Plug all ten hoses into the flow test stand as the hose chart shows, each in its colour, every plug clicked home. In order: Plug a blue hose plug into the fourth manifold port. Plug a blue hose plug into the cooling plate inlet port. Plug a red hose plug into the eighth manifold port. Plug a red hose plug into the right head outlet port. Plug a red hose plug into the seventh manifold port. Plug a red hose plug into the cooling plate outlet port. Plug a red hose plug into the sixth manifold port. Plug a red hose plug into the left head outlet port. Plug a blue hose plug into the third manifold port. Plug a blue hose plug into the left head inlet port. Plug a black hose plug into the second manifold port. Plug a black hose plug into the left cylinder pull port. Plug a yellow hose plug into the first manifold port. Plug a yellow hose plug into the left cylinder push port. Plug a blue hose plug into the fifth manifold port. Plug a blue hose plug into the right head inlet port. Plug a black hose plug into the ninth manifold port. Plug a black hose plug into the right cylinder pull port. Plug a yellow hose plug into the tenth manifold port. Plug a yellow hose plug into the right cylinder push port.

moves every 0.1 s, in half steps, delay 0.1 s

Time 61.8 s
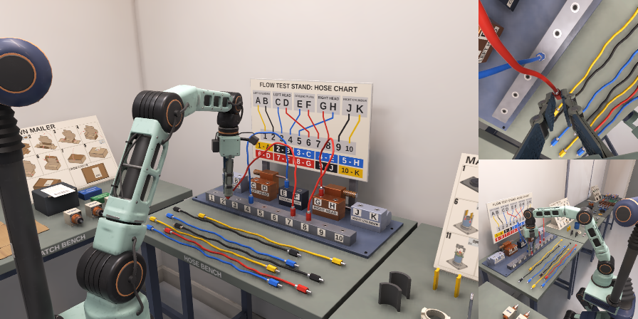C517 R490617553503600502524501403014e450537473

R629484470518464444500
R631488500520464443500
R625494531523466447500
R616498555524468454500
R600500561523474465500
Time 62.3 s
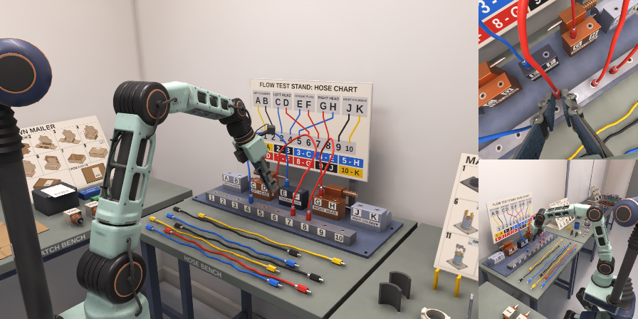C517 R521614554542587525551500414014e446533464

R586502556519480474500
R564500543513488482500
R546502533507492490500
R525502518
hold
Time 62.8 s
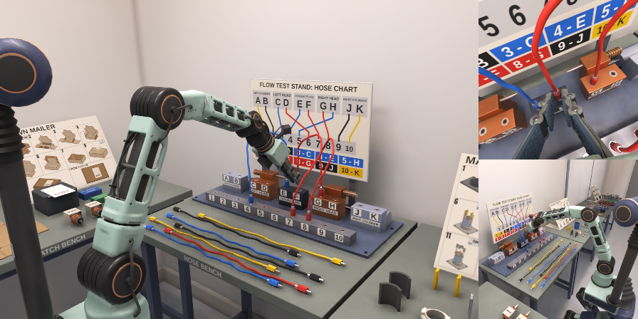C517 R540614566552575541562500421014e453536469

hold
hold
hold
hold
R503506499
R503512499
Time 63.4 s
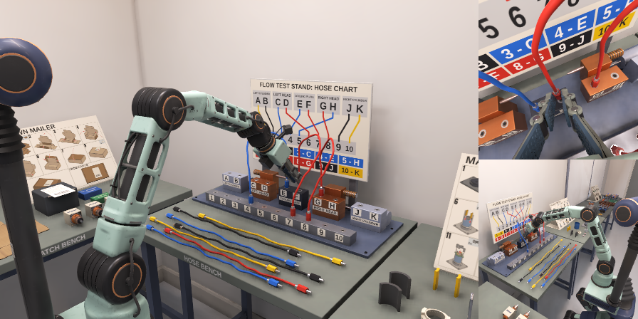C517 R540614566552575541562500422014e454537469

R502516501
R500514500
R500514500
R498516499
R500526500
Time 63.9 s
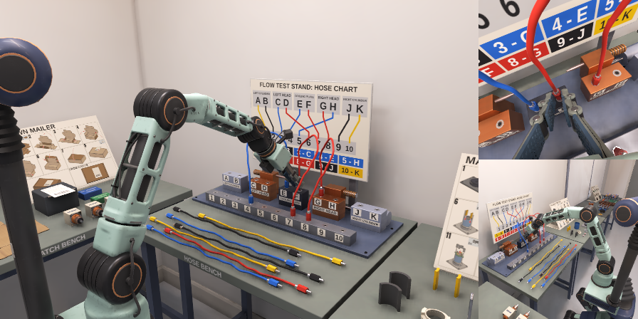C517 R541618566553574541562500421014e454537470

R500536500500500500500
R500544500
R500550500
R500546500
R498538499
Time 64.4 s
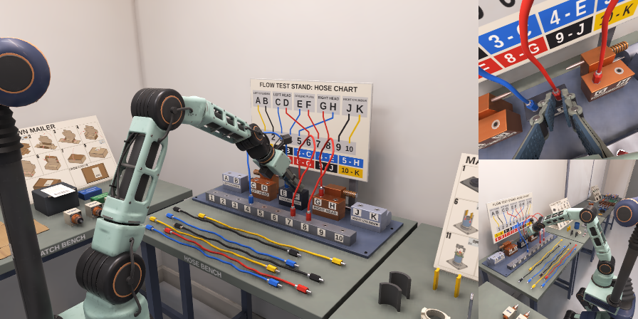C517 R541621566555571544562500421014e453538472

R500522500
R500506500
R500496500
R498490499
R498494499
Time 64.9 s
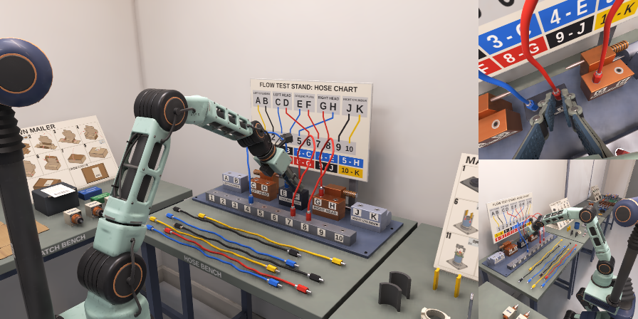C517 R541621566553574541562500421014e454538471

R498498499
hold
hold
R498498499500500500510
R498498499500500500508
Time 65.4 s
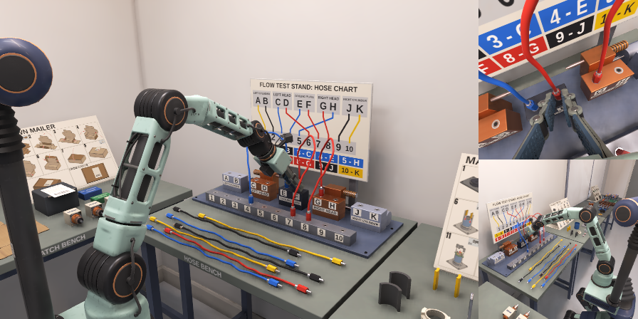C517 R541621566553574541562500421014e454538471

hold
R500502500
R494492495
R479472483499500502500
R455454470496494505500
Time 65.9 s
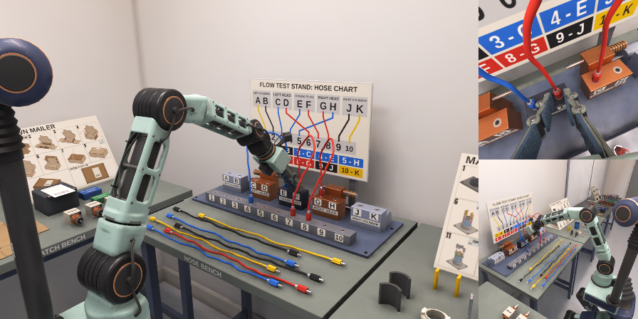C517 R538618565552575541562500421022e452536469

R435446460491486509500
R419446452487480514500
R406450451482472520500
R407460440471462524524
R414468424462452529500
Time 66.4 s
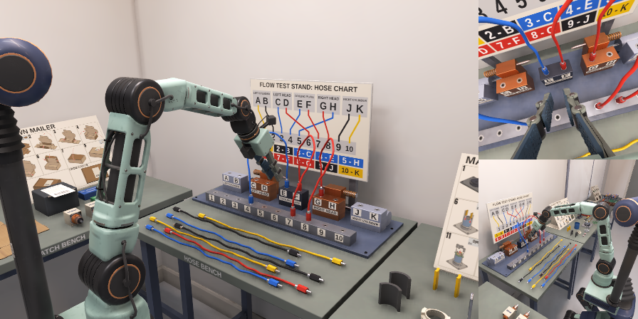C517 R518605553535585540576499434022e445530455

R440484407455444530500
R476500391448440526500
R507514382444440520500
R526522380445442514500
R533526379446444507500
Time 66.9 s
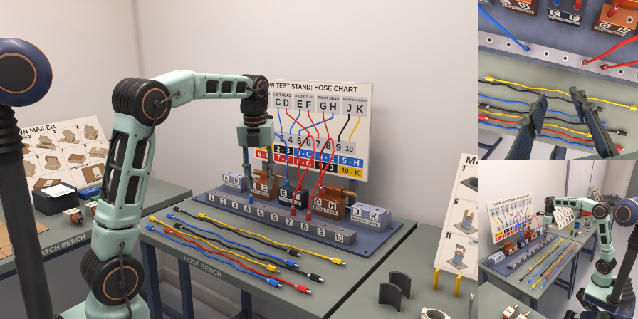C517 R510603525503600507599498483046e448530453

R535528379448448502500
R532528380451450497500
R530528381452452493500
R530528381457456488500
R530528381460458486500
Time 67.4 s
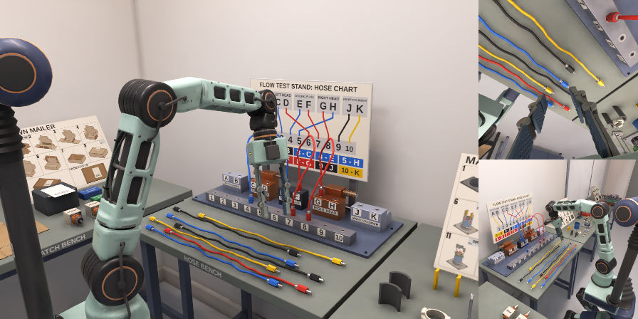C517 R518611492512593465595500531046e451531454

R528530380464458483500
R525532386467460482500
R521534399471464482500
R519540414475468482500
R513542440481472484500
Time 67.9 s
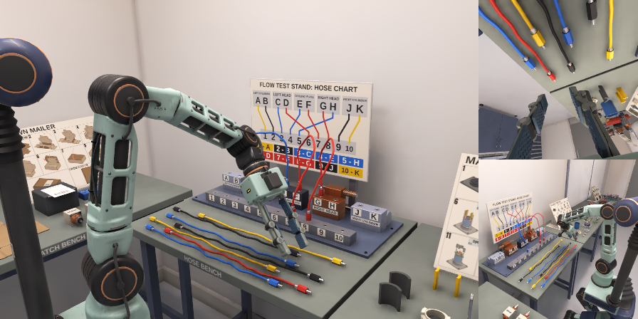C517 R525620462542575449578500563046e439527445

R506544469486478487500
R501534489493488492500
hold
R500504500
hold
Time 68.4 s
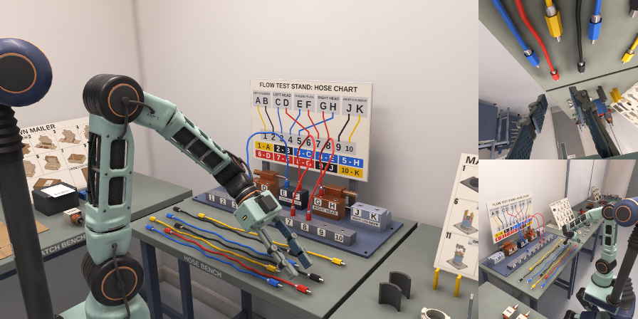C517 R526628456554567449569500573046e437527444

hold
R502518501500496500476
R504536502
R502542501500496500500
R502538501500498500500
R500528500
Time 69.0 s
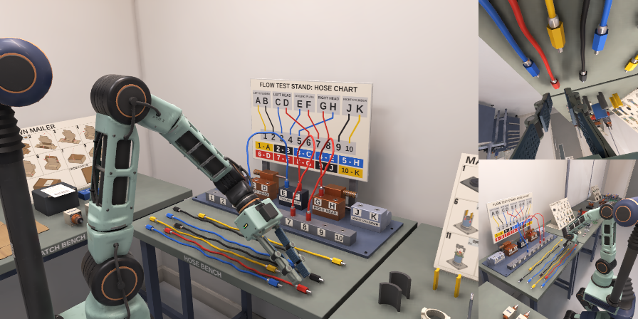C517 R527634456555567450567500574022e441528446

R500522500
R500512500
R500506500
hold
hold
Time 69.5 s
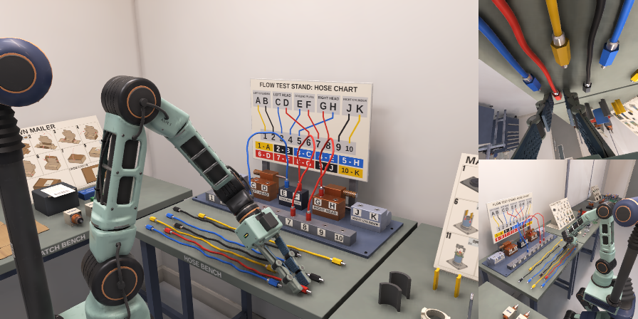C517 R527639456555567450567500574022e444529449

R500500500500500500477
hold
hold
hold
hold
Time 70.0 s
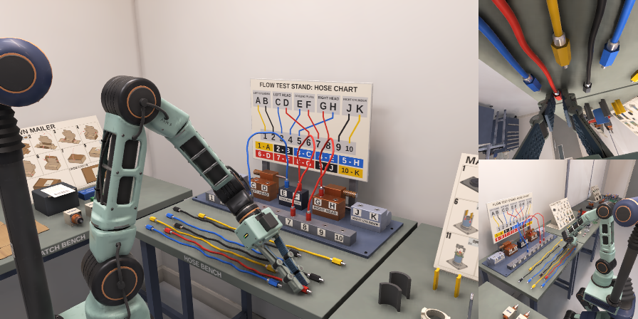C517 R527639456555567450567500574015e444529449

hold
hold
hold
R500472504504506506500
R499446511512512512500
R495432533528526524500
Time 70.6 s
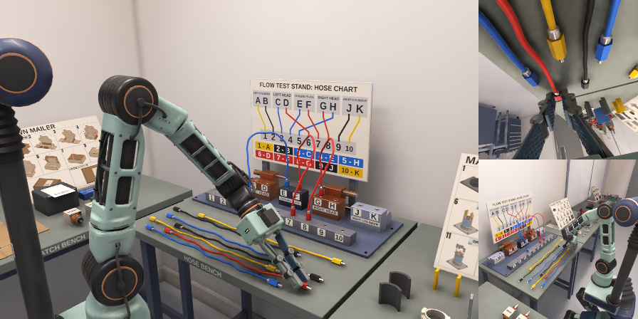C517 R527635457552570450569500572014e443528448

R491432560543540536500
R488442581554546541500
R484454590560548537500
R482464598565550531500
R483470605569550526500
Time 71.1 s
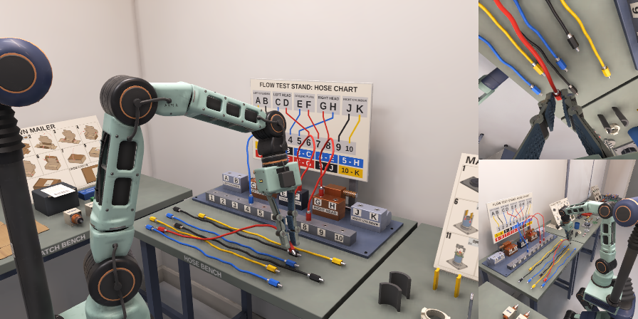C517 R524619476510597479592499540014e444528445

R488476614567546518500
R490482624563542512500
R494490630557538507500
R499496628547532503500
R501502629540528499500
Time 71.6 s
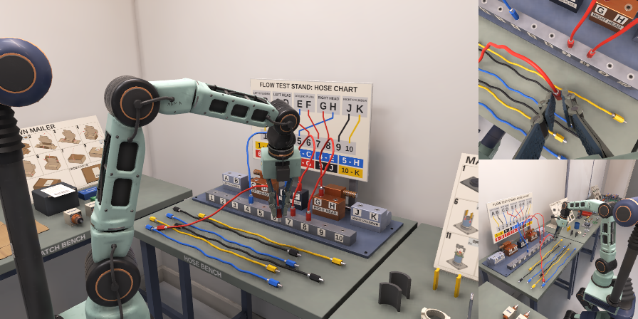C517 R521614513501593538600500499014e446528445

R502510623537526497500
R504520608536524495500
R503528588531520495500
R502532561527518495500
R502534538520514496500
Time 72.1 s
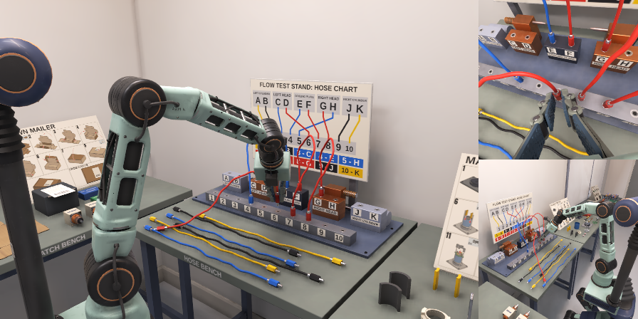C517 R522618538512579560598500480014e448529447

R501524516510508498500
hold
hold
hold
hold
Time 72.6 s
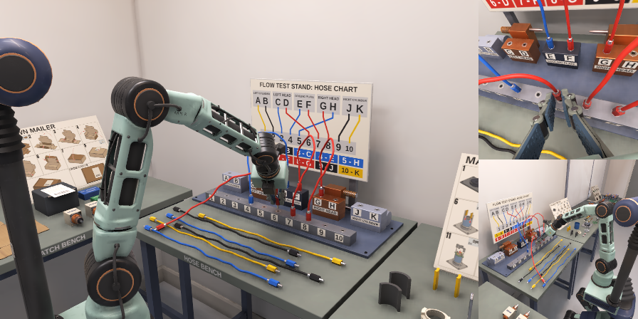C517 R523622541517574565597500475014e449530448

R499506502e507502494
R499510502
R500512500
R497512501
R500516500
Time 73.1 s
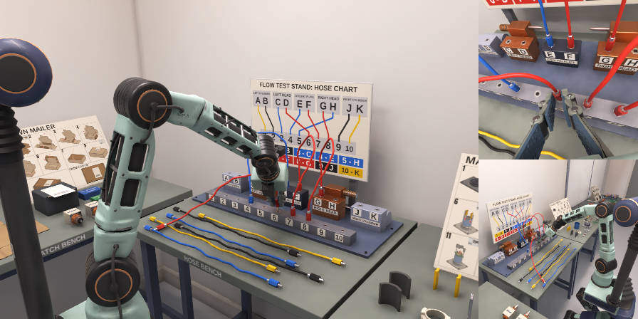C517 R523624541517574565597500475014e450530447

R500518500
R498526499
R498536499
R498536499
R499538502
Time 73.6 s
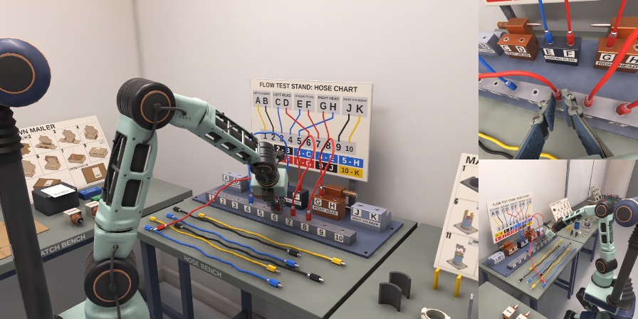C517 R523627541518573566597499474014e452530447

hold
R497528501
R497518501
R497506501
R497498501
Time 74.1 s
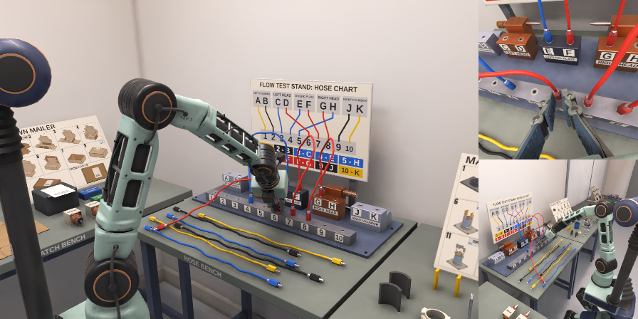C517 R523628541518573566597500474014e453531447

R497492501
R497494501
R498498499
R498500499
hold
